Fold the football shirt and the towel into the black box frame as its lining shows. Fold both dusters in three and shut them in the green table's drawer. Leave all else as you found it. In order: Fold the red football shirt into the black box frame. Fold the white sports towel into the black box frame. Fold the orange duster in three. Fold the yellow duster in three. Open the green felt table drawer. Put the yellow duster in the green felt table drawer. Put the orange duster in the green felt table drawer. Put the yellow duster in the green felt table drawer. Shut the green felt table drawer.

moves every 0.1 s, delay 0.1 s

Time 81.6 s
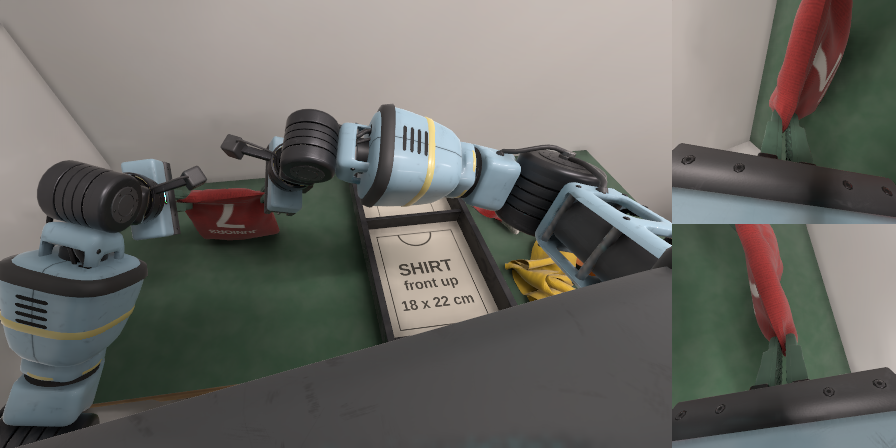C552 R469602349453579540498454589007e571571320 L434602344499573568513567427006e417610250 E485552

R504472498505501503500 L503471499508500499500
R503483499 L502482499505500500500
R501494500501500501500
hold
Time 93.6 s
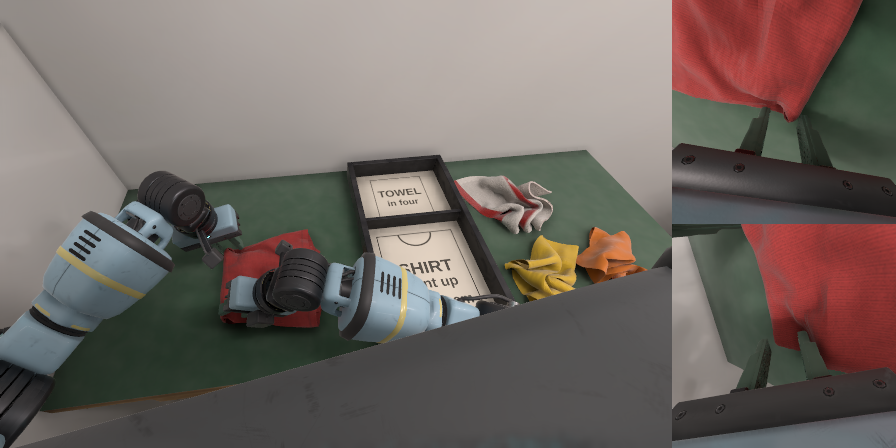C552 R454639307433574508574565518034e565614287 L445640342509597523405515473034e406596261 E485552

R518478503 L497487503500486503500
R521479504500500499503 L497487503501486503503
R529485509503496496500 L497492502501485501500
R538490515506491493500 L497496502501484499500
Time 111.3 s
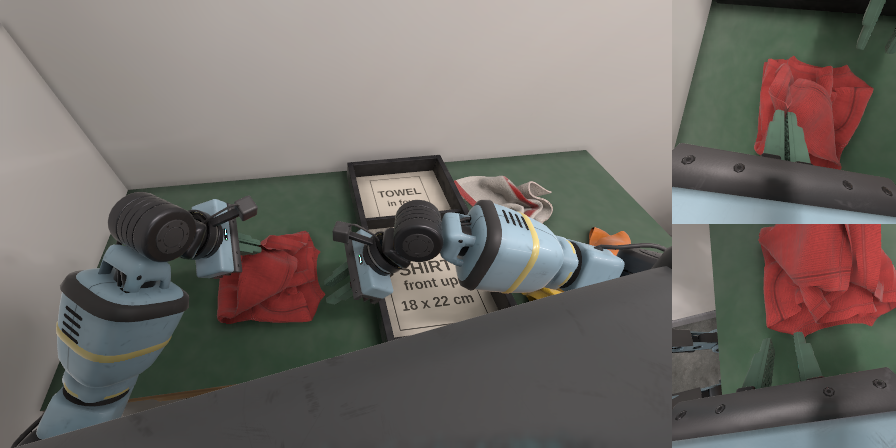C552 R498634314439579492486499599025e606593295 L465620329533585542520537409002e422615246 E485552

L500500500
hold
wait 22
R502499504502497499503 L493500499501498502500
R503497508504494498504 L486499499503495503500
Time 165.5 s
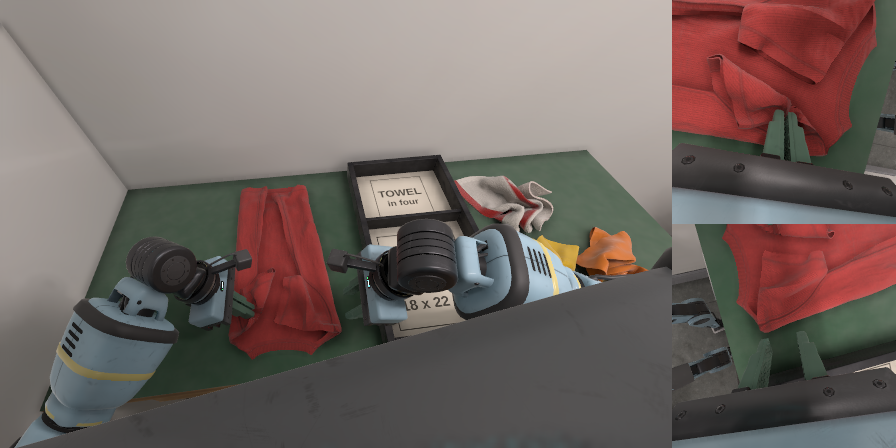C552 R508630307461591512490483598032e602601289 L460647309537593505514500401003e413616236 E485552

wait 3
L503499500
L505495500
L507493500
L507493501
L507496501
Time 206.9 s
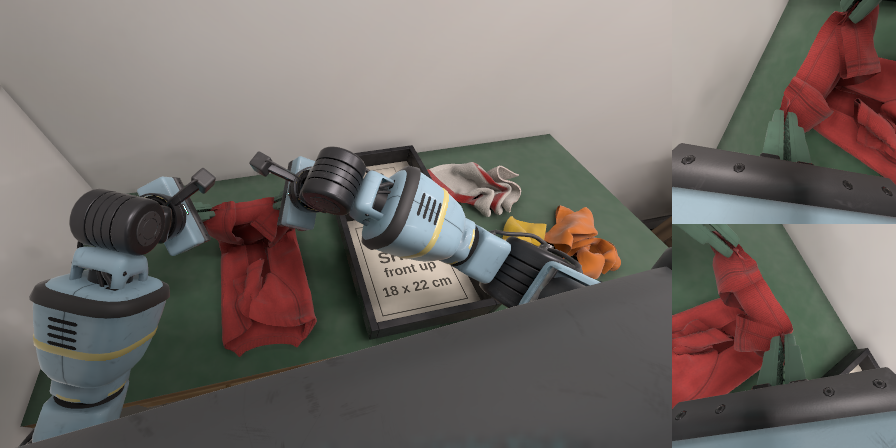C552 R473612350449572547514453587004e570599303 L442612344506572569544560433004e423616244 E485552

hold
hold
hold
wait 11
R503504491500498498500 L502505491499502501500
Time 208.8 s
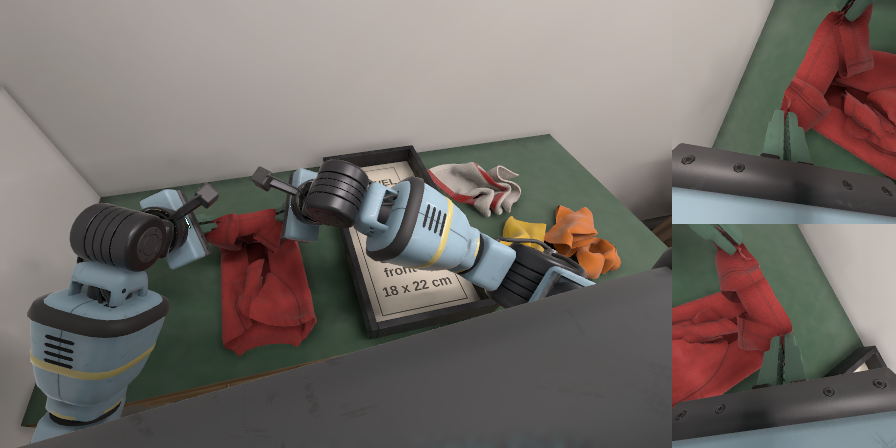C552 R475615343450574545508452588004e574602301 L444615336508574567539559430004e422618237 E485552

R505511478499496496500 L506511478497504502500
R505510478500496496500 L505511479497504502500
R506511478500496496500 L505511479498504502500
R506511479499496497500 L506511479498504502500
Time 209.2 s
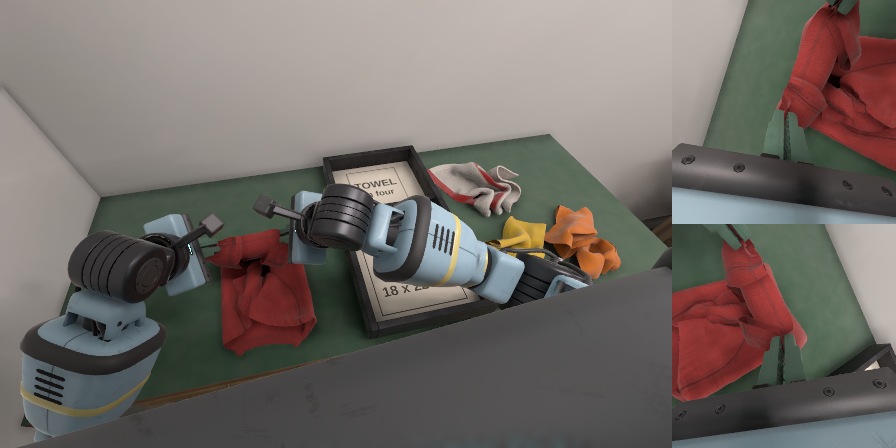C552 R477620333452577542500452588004e577604298 L446620327509577563533557425004e420620230 E485552

R506511480499496497500 L505512479497504502500
R505514480499497497500 L505514480497504501500e500504483
R505516481498498498500 L504516482497503500500
R505516482498498498500 L504517483496503499500
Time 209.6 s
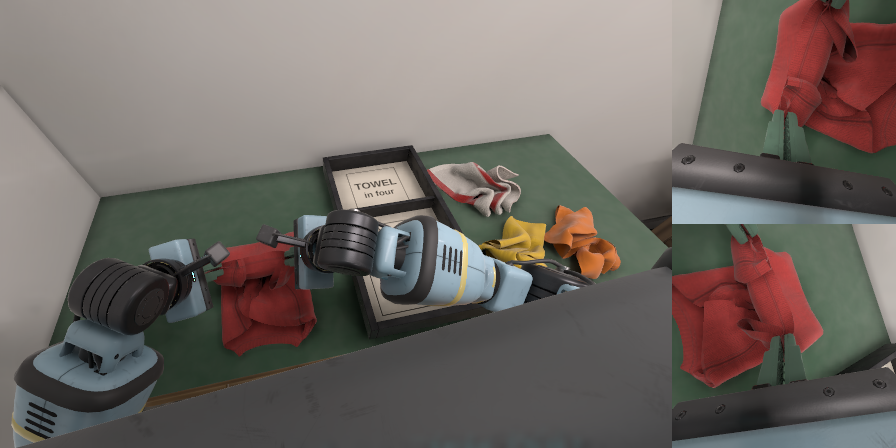C552 R480625326453579539494453588004e579605296 L449625319511579560528556422004e419622224 E485552

R505517483498498498500 L504517483496503498500
R504517483497498498500 L504517483497502498500
R505517482497498498500 L504517482497502499500
R505517482498498498500 L505517482496503499500
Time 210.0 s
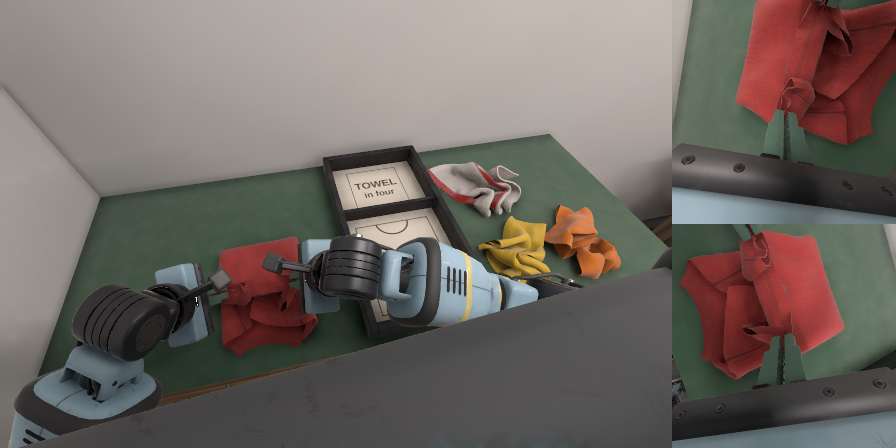C552 R482633317454582534489457590004e582608291 L451633310515582555526551418004e418623214 E485552

R505517482498498498500 L505518482496503498500
R505517482498498498500 L504517483497503498500
R504516483498498498500 L503516484497502499500
R503510490 L503510490
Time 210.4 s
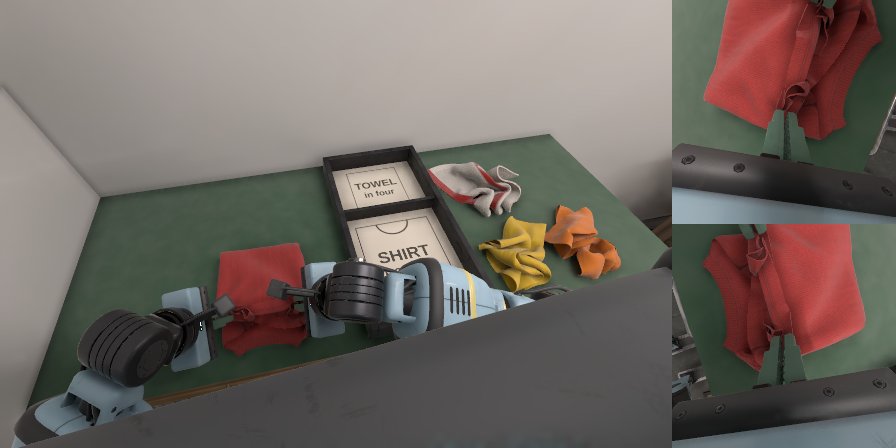C552 R484641309455584530485460591004e585611287 L453641303520584550523546414004e417623207 E485552

R501504497499499500500
R500500500
hold
hold
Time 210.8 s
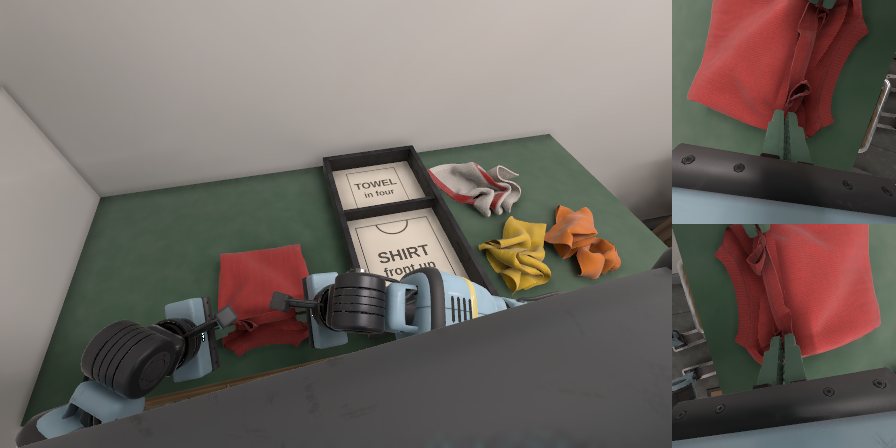C552 R485642307455585528484461591004e585611287 L453642301520585549523545414004e417623206 E485552

hold
R501502496 L501502496
R502504493500500500505 L501504493500501500506
R501503494
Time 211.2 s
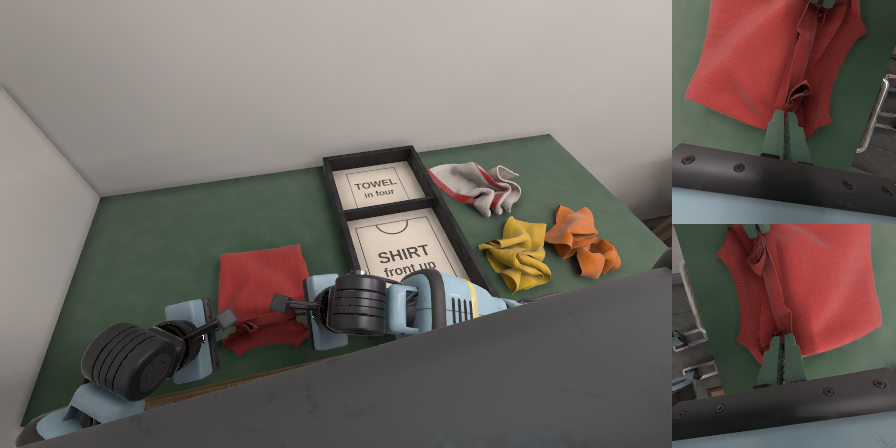C552 R485643306455585528484461591008e586611286 L454643299520585549523545413005e417622204 E485552

L500500498500500500500
L500500500500500500497
hold
L500500500500500500505
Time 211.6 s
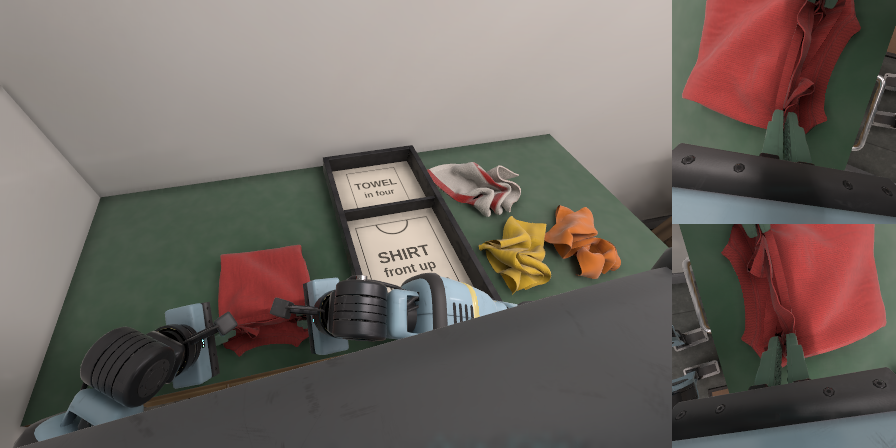C552 R485643305455585528484461591008e586611285 L453643299520585549523545413004e417622204 E485552

hold
hold
hold
hold
R500500500500500500509 L501500500500500500509
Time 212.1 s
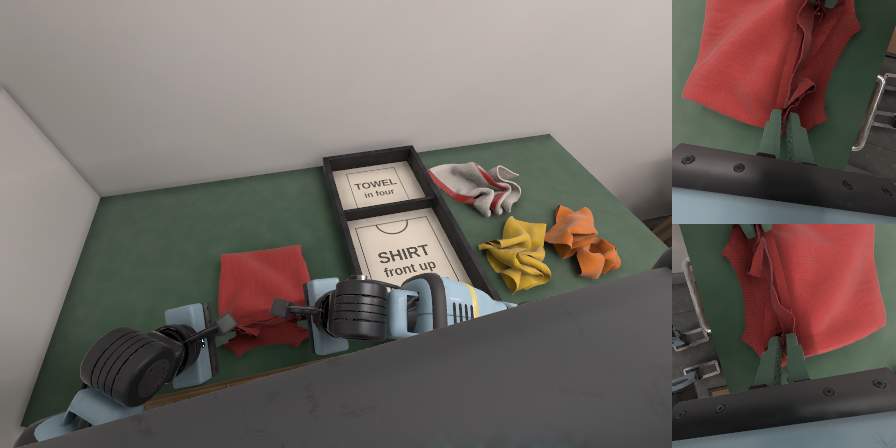C552 R485643305455585528484461591008e586611286 L453643299520585549523545413009e417622204 E485552

hold
L500500500
hold
hold
hold
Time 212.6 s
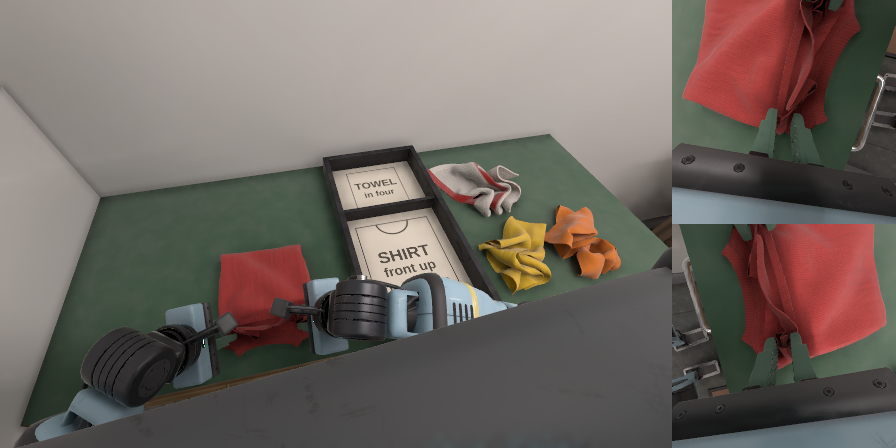C552 R485643305455585528484461591017e586611286 L454643299520585549523545413018e417622204 E485552

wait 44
R500500500500500500509 L500500500500500500508
hold
hold
hold
hold
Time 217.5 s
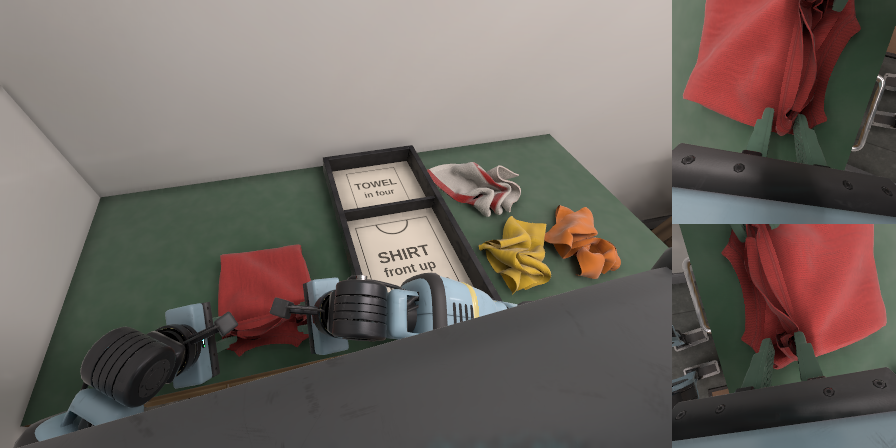C552 R485643305455585528484461591026e586611286 L454643299520585549523545413026e417622204 E485552

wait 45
R501499499500500500507 L500499500500500500507
R502495497 L500495497
R503490495500500500507 L499490494500500500507e502500497
R504488494 L499488492
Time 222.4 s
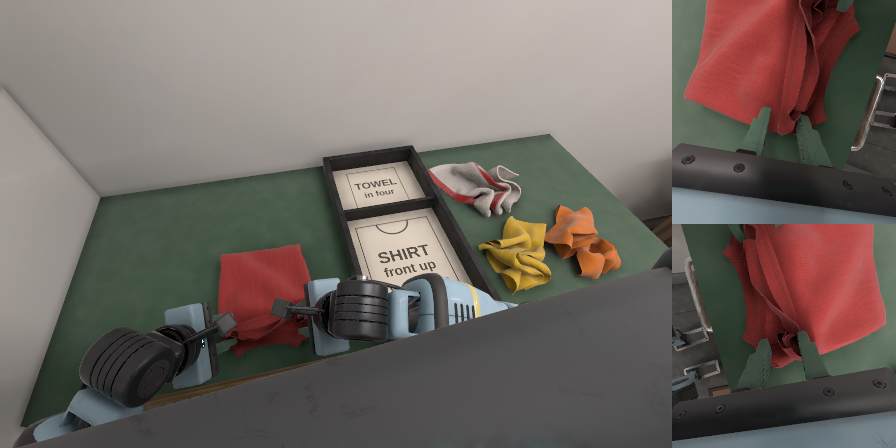C552 R485642305455585528484461591033e586611285 L454642298520585549523545414033e417622204 E485552

R503488495499500500503 L500488493499500499504
R502493497496500498500 L499493496494500497500
R501496499492499497504 L499497500490501495503
R501499501489499496500 L499500501488502494500
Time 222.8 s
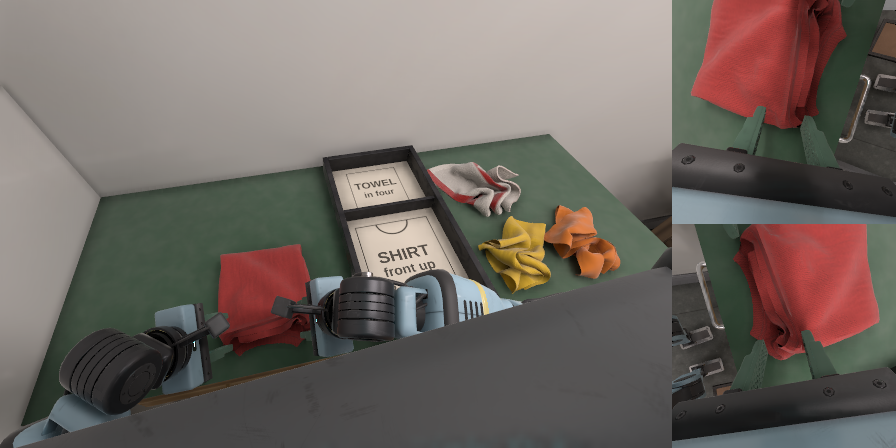C552 R487638303457587525483465592047e585610288 L453638296523587544524539411047e416622207 E485552

R501499501489499496503 L499499500488502494504
R501499500489499496500 L500498499487502494500
R501498501489499496504 L500498500487502494503
R501499501489500496500 L500498500488502494500e495496521
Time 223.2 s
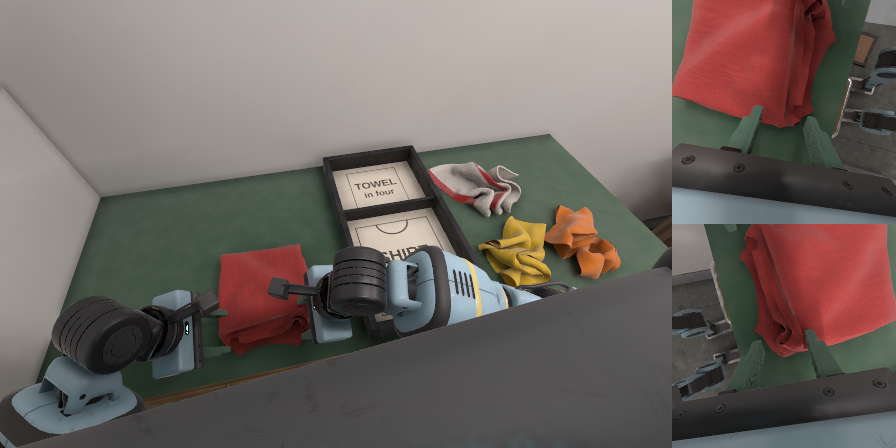C552 R487637303462592509480482596054e582609291 L453637296532591527524520405054e416622216 E485552

R501498501491500497500 L500498500489502495500e489494519
R501499500494499498500 L499498500493501497500
hold
hold
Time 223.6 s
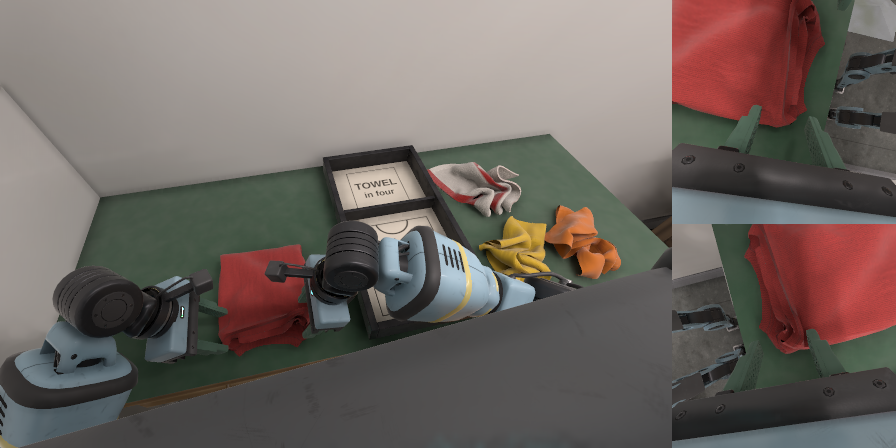C552 R488637303466594498479494598054e580608293 L453636296539591514522506403054e413620221 E485552

hold
R500504500502500500505 L500505500502500501503
R501508501505500501510 L500509499505500502504
R501509500505499501500 L499510499506501503500
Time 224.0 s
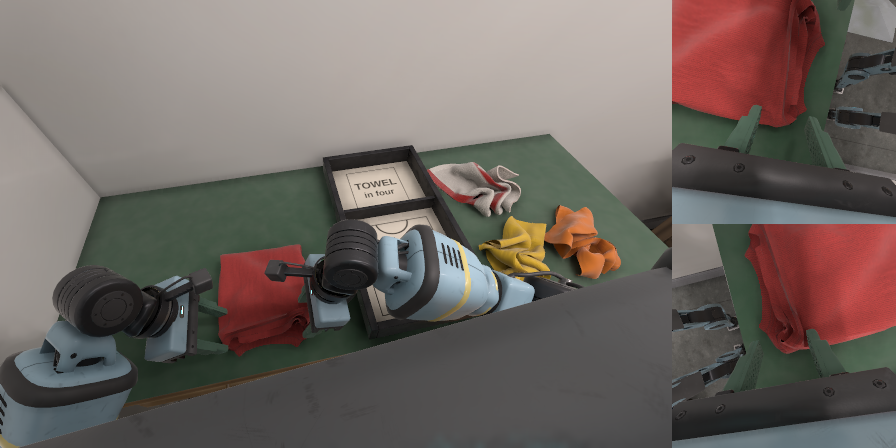C552 R488638303465594500479492597064e581608292 L453638296538591516522508403058e413620218 E485552

R501508500505499501500 L499508500506501503500
R500505500 L499505500504500502500
hold
hold
